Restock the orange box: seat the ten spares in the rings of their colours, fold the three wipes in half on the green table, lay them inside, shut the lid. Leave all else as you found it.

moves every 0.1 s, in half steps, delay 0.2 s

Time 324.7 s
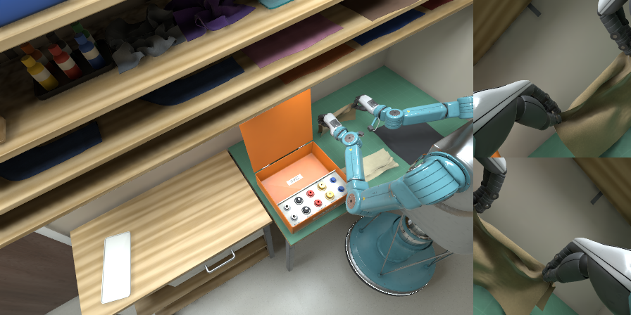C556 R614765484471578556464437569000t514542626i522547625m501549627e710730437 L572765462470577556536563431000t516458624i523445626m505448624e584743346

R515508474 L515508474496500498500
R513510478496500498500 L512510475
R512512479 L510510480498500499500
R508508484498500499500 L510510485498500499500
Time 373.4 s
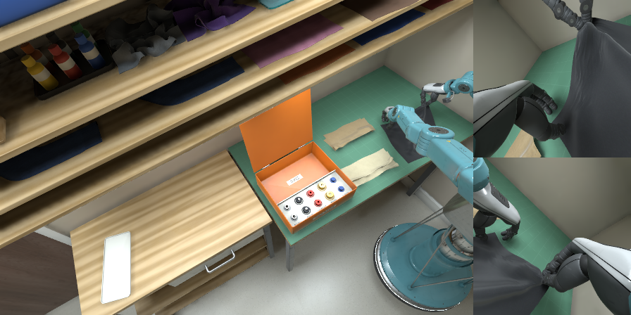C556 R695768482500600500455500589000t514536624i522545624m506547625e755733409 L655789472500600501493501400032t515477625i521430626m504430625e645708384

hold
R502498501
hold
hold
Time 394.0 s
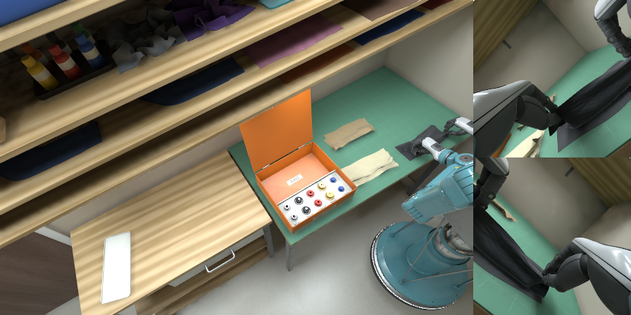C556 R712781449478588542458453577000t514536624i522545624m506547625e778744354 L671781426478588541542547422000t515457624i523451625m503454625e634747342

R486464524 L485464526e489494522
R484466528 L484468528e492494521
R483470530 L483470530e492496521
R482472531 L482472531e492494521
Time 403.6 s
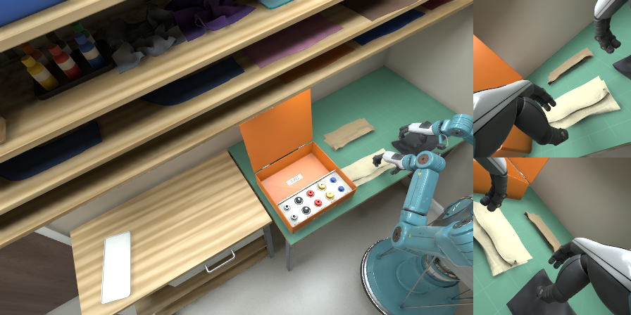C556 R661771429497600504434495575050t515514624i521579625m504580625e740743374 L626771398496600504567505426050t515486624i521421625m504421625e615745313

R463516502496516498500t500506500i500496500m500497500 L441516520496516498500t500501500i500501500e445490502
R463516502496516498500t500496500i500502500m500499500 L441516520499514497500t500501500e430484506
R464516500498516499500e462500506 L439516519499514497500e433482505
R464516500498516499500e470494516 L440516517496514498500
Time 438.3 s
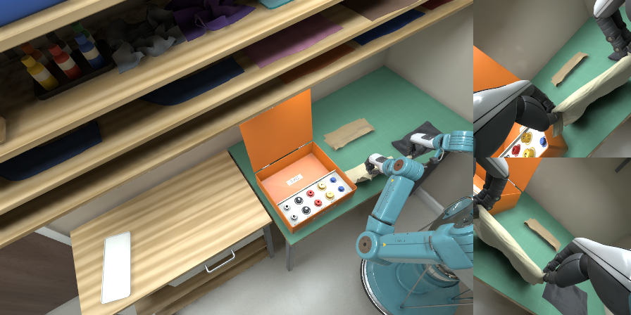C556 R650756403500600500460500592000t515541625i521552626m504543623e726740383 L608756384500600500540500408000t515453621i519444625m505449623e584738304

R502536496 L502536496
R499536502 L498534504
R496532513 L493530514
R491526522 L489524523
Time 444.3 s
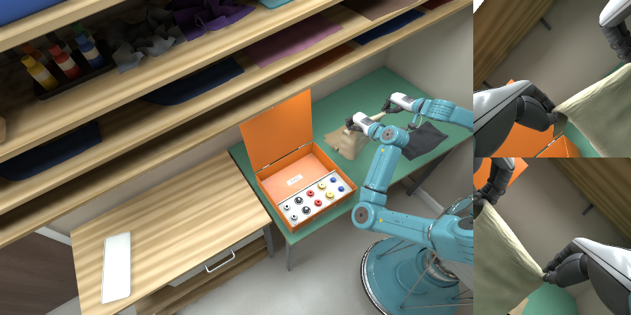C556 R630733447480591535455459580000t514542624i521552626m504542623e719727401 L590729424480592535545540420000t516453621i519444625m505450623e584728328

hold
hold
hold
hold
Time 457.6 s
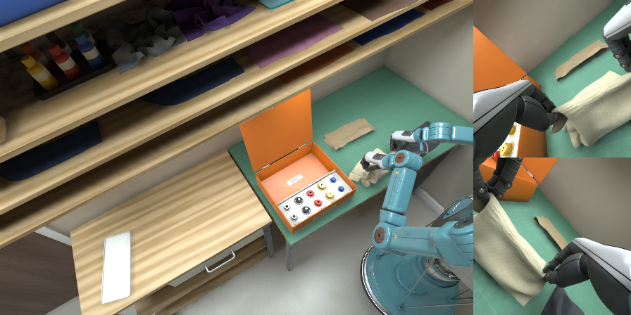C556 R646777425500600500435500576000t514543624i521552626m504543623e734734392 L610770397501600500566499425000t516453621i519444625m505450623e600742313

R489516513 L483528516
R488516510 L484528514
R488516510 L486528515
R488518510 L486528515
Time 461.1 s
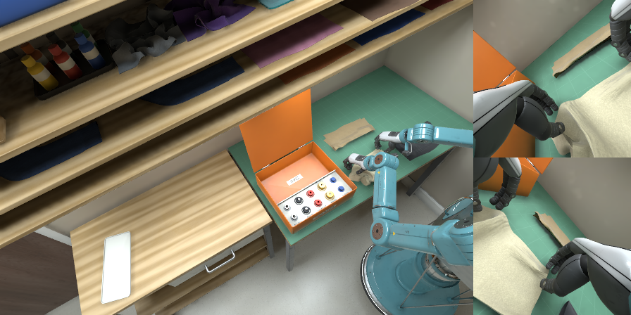C556 R637787434500600500434500575021t515529624i521565625m504565625e722733393 L598785407500600500567500426026t515474624i521433626m504432625e598740317

R476488526500506500500 L478480518500506500500
R482482518502506501500 L482474514500506500500e479488512
R494480508503506499500 L491474505500506500500
R499472502500506500500 L498472499500506500500
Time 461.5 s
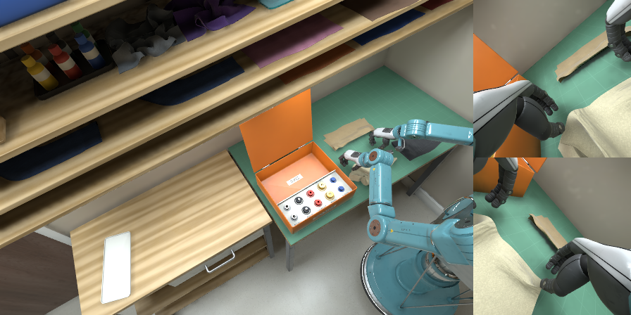C556 R632785439500600499436500577021t515529624i521565625m504565625e716731395 L594782411500600500564500423026t515474624i521433626m504432625e595738320

R502466496500506500500 L501472498500506500500
R504462495500506500500e506492510 L503470499500506500500
R504462495500506500500 L502470496500506500500
R507462495500506500500 L502472496500506500500
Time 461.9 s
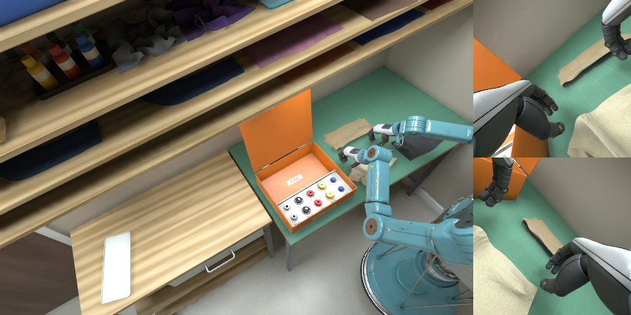C556 R632779439500600500439500579021t515529624i521565625m504565625e716731396 L593776411500600500561500421026t515474624i521433626m504432625e592737320

R508466493500506500500 L503474495500504500500
R511468492500506500500 L504474495500504500500
R513470491 L507474495500506500500
R514472489500504500500 L507478495500506500500
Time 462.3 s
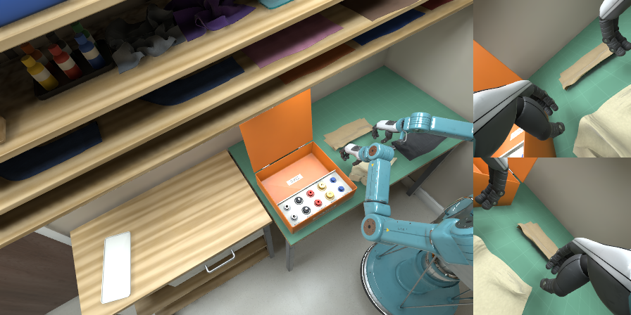C556 R633772438500600500442499582021t515529624i521565625m504565625e718730397 L594770410500600501558501418026t515474624i521433626m504432625e591736320

R514476489498504499500 L506482492
R512482490498504499500 L505486494500504500500
R510488494 L504490495
R505494498500502500500
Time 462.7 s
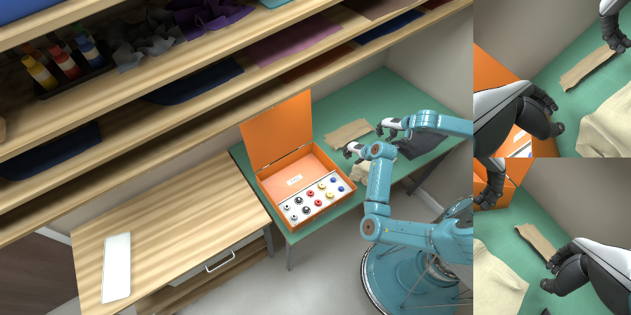C556 R636766436500600500445500583021t515529624i521565625m504565625e720730397 L595766409500600501555501417026t515474624i521433626m504432625e590736319

L500498500
R500500500
hold
hold
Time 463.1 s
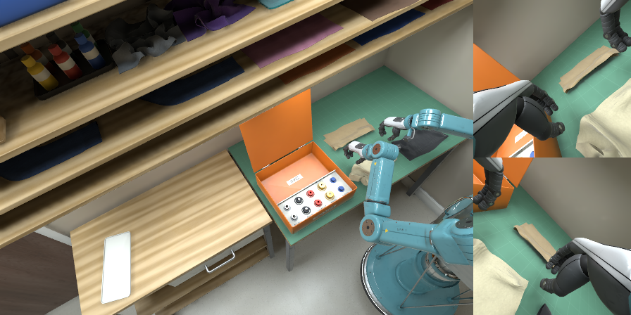C556 R637765435500600500446500584021t515529624i521565625m504565625e721730397 L596765409500600501554501416026t515474624i521433626m504432625e590736319

R503500495t500502500i500499500 L507500490
R505502489t501509498i500495499m500498499 L516500481
R511504483501498498500t500502500i500499500m500499500 L524502469501498503500
R514508480t501508498i500495498m500497499 L530506461503496504500
R515514478500498500500t500498501i500500501m500499501 L533510456503496504500
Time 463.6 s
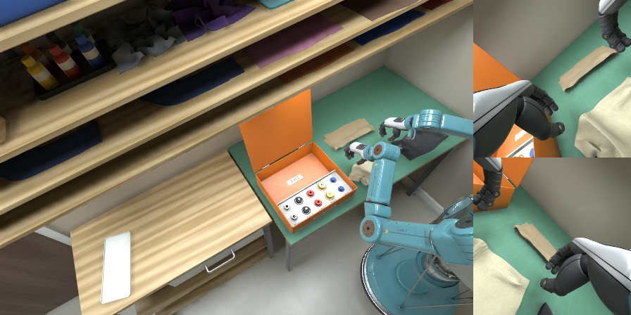C556 R638765434500600500446500584017t515531624i521563625m504564625e721730397 L597765407500600501554501416026t515474624i521433626m504432625e590737318

R514520476500496500500t500502500i500498500m501500500 L533512456504496502500e507516463
R514524476t500507498i500495499m500498499 L531514460505496503500
R513528478500498500500t499497500i500501500m500499500 L527518464505496504500
R512532479500496500500t499495501m500500501 L524526469505496504500
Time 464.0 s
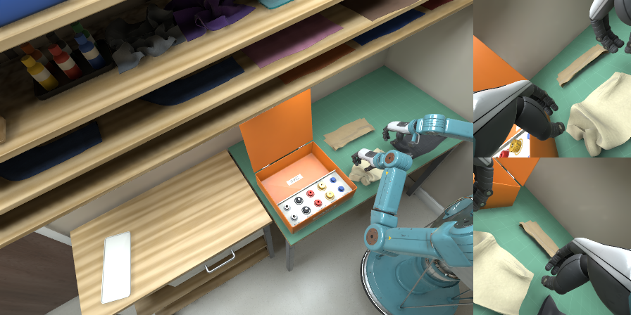C556 R640767430500600500444500583012t516534624i521561625m504563625e725732395 L604766398498600503556504418026t515474624i521433626m504432625e592740311

R512538479500494500500 L522534473505496504500
R512546484500494500500 L519546476505496503500
R511552487500494500500e519506489 L517554479504496502500
R507552490e512504493 L510552485503496504500
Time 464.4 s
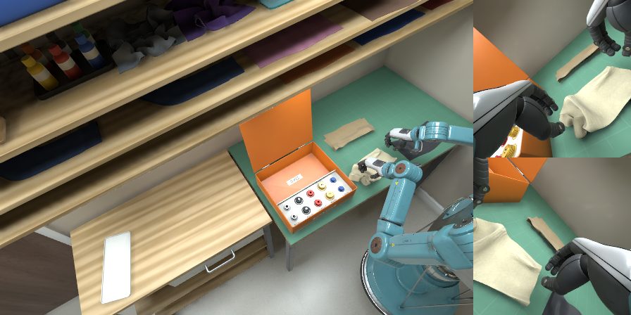C556 R643774425500600500442500581014t515532624i521561625m504562625e729735392 L609772392494600507559509420026t515474624i521433626m504432625e595743304

R503544495500498500500e504504491 L507546490
R501534498500498500500e500506491 L503536495
R501524498 L501526498
R500514500 L500514500
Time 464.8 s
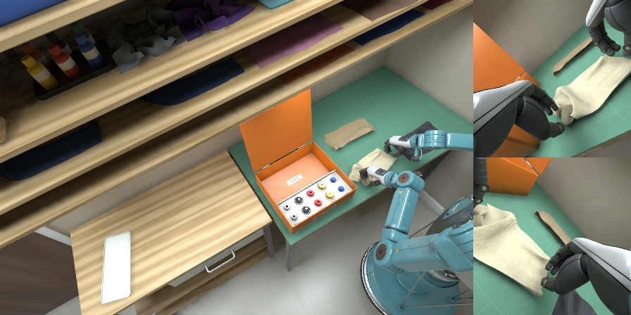C556 R645785423500600500439500580015t515532624i521562625m504562625e732736389 L611782388492599509561512421026t515474624i521433626m504432625e598745298

hold
hold
R500498500
L500500500
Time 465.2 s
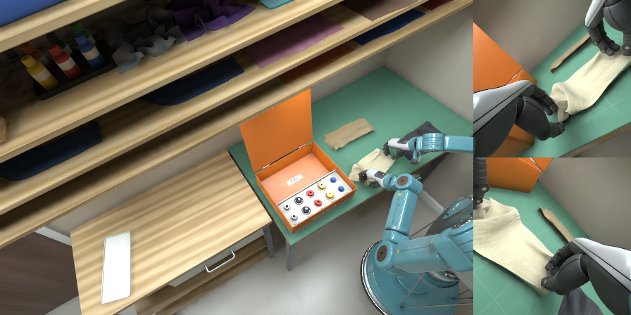C556 R645788423500600501439500579015t515532624i521562625m504562625e732737388 L611786388492599509560512421026t515474624i521433626m504432625e598745297

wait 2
R500504500 L502508501
R500506500 L503516504501500498500
R500508500501500503500 L505520504
R502506501 L505518504
R502504501 L504512502
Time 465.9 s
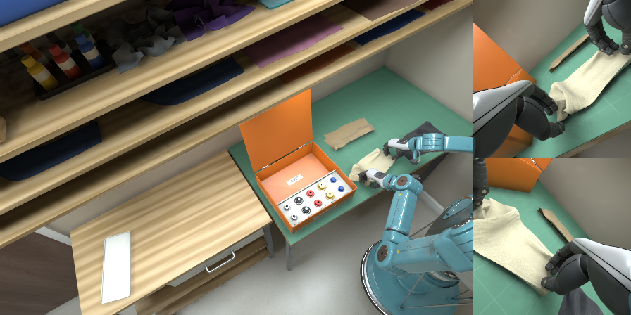C556 R645788423500600501439500579015t515532624i521562625m504562625e732737388 L612788389493599509561512421026t515474624i521433626m504432625e599745298

hold
hold
hold
hold
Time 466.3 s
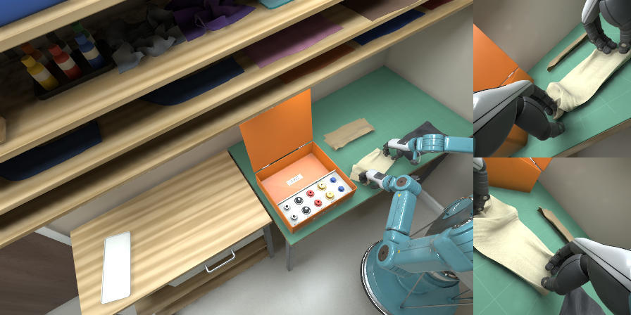C556 R645789423499600501439499579015t515532624i521562625m504562625e732737388 L612790389493599509561512421026t515474624i521433626m504432625e600745298

hold
R500502500
R500504500
R500504500
R500504500
R500506500
R500506500
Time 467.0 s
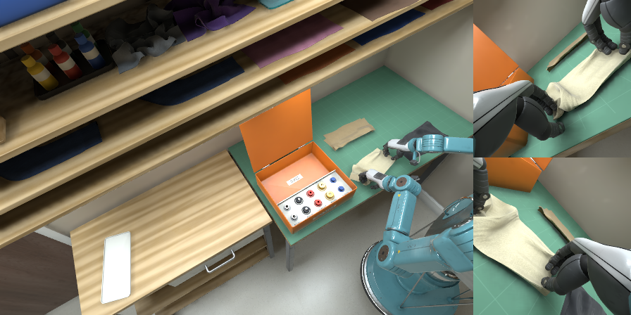C556 R645790423499600501439499579015t515532624i521562625m504562625e732737388 L612790389493599509561512421026t515474624i521433626m504432625e600745298

hold
Rt501500500
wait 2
R500504500 L500502500
R500506500t501500501 L499504502
L499508502
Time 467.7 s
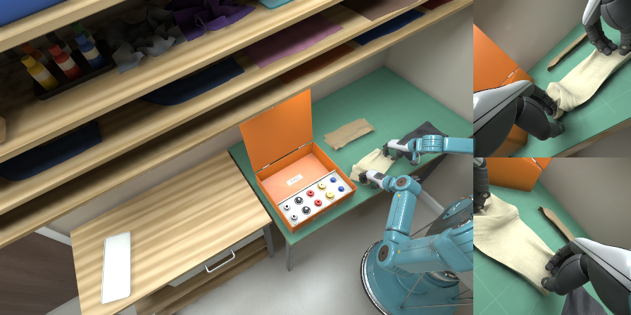C556 R645790423499600501439499579015t515532624i521562625m504562625e732737387 L612790389493599509561512421026t515474624i521433626m504432625e600745298

R501504498 L499508502
Rt502500500
Rt502499500
Lt501500501
Lt502500501
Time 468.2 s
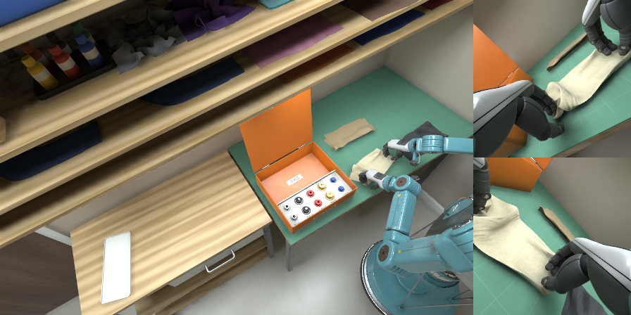C556 R645790423499600501439499579015t514532624i521562625m504562625e732737387 L612790389493599509561511421026t514474624i521433626m504432625e600745298

R500506500
L498508499
Rt503498500
Lt501496500i500504500m500503500
L498506499t501494500i500506500m500505500
Li500507500m500505500
Lt501493500i500507500m500505500
L497504501t501492499i500507499m500505500
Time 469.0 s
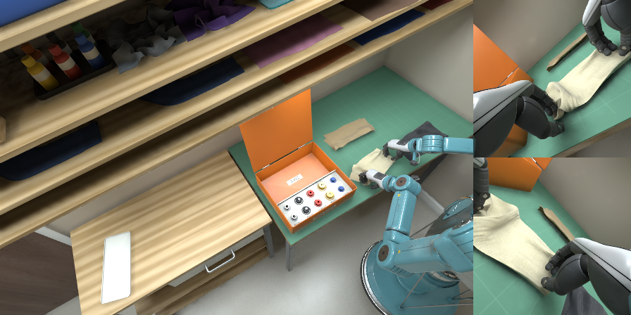C556 R645790423499600501439499579015t515532624i521562625m504562625e732737387 L612790389494599509561511421021t514472625i521437626m504436625e600745298

Rt502499501 Lt501491499i500507499m500505500
Lt500492499i500506500m500505500
Rt502499501 Li500505500m500505500
L500504500t500495500i500506500m500505500
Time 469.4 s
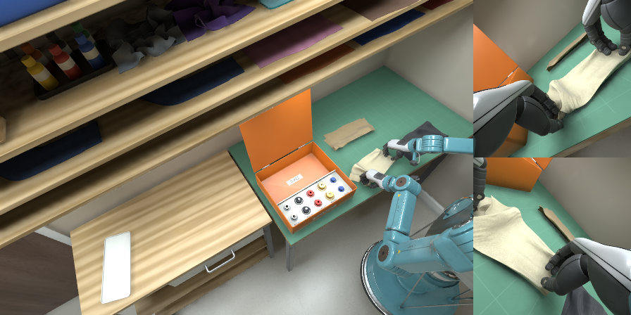C556 R645790423499600501439499579015t515531624i521562625m504562625e732737387 L612790389493599509561511421009t515467625i521445625m504441625e600745298

Lt500495500i500506499m500505500
Lt500494500m500506500
L500506500t500497499m500506499
Lt500495498i499502499m500502498
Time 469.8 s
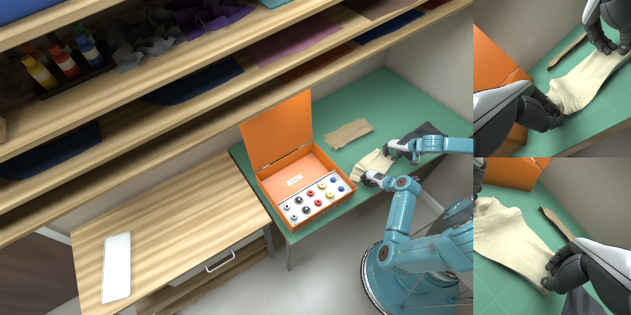C556 R645790423499600501439499579015t515532625i521562625m504562625e732737387 L612790389493599510561512421000t515463625i522449626m504447626e600745298

L498506499t501486495i498508497m500504497
Lt502477492i498514495m500506497
Rt501498500 Lt503472488i498517492m500507496
Lt503474489
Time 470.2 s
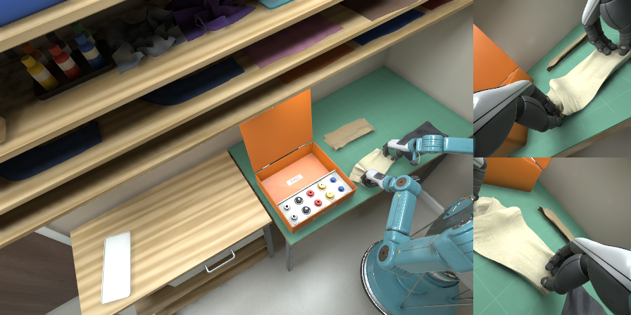C556 R645790423499600501439499579015t515532625i521562625m504562625e732737387 L612790389493599510561512421000t514462625i521450626m504450625e600745298

R501504498 Lt504476490m501504498
L499504502i497517492
R500506500t501499501
Lm500506497
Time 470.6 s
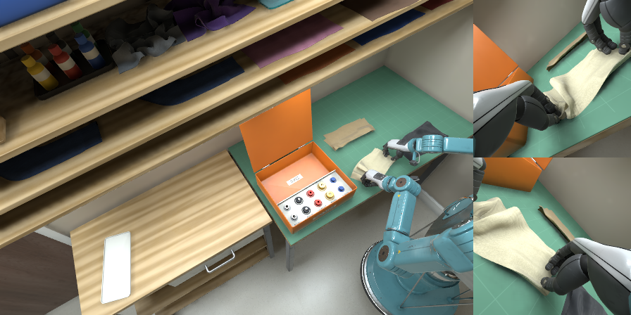C556 R645790423499600501439499579016t515531624i521562625m504562625e732737387 L612790389493599509561512421000t513456624i521450625m504452624e600745298

Li496517492
hold
hold
Li497518492m501506497
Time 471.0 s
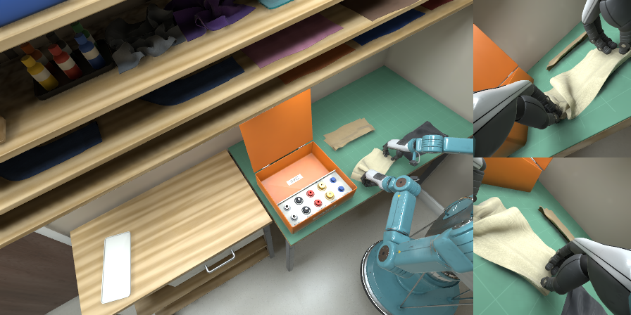C556 R645790423499600501439499579016t515531625i521562625m504562625e732737387 L612790389493599509561512421000t514456624i523450626m504452624e600745298

R501504498t501499500 L499506502
hold
R500506500 L500504500
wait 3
L498500499
L498498499
L497492496
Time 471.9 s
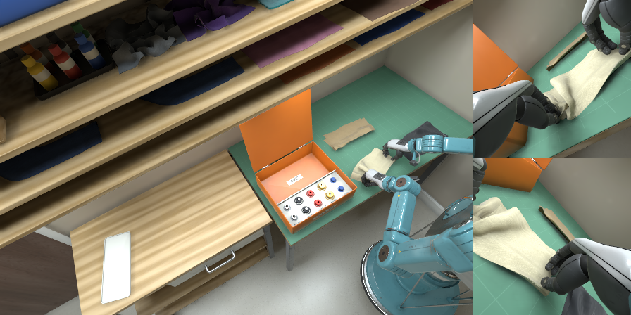C556 R645790423499600501439499579016t515531624i521562625m504562625e732737387 L612790389493599509561512421000t513456624i521450625m505452624e600745298

Rt501500500 L496488494502500501500
L494490490
L494492490498500499500
L492494489
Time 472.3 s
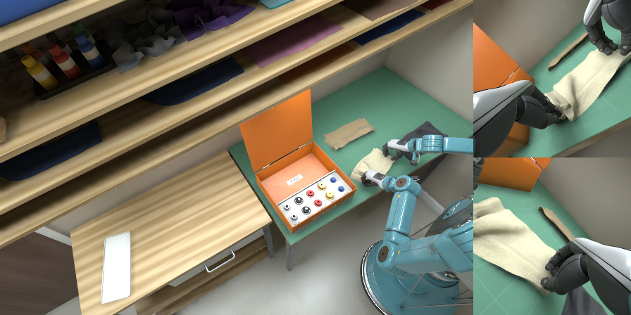C556 R645790423499600501439499579016t515531624i521562625m504562625e732737387 L611789388493599510561512421000t513456624i521451625m505452624e599745296

L489496490496500498500
L489498490
L493498492499498497500
L495500493
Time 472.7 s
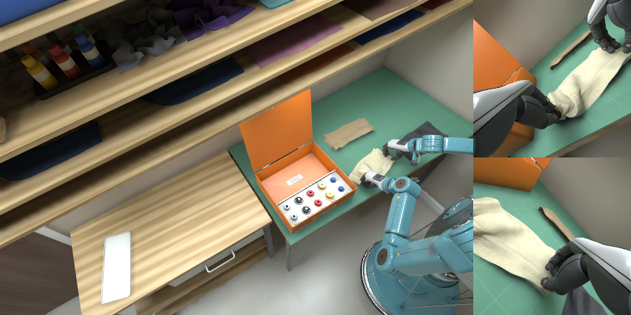C556 R645790423499600501439499579016t515531624i521562625m504562625e732737387 L610788386493599508561511421000t513456624i521451625m505452625e598745295

L495500496498500499500
Rt501501500
hold
L500502500
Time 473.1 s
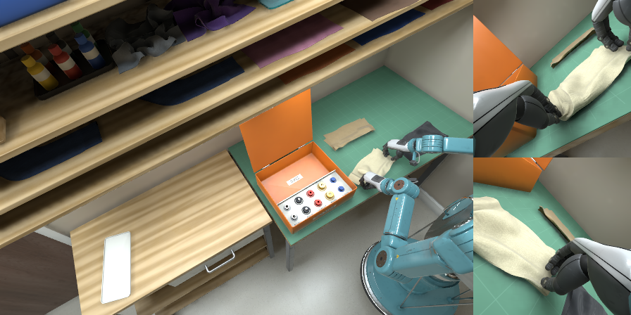C556 R645790423499600501439499579016t515531624i521562625m504562625e732737387 L609787384495600508561509421000t513456624i521451625m505452625e597745293

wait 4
L499500497
Rt502501500 L497500496
L496498494
L497498492
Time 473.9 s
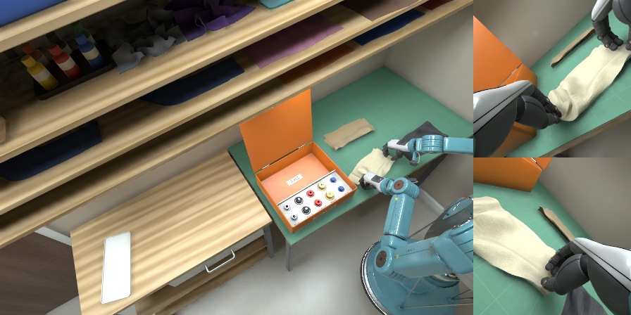C556 R645790423499600501439499579015t515531624i521562625m504562625e732737387 L608787384495600507561509421000t513456624i521451625m505452625e596745293

L497498492
L497500492
L497500492
L497498492
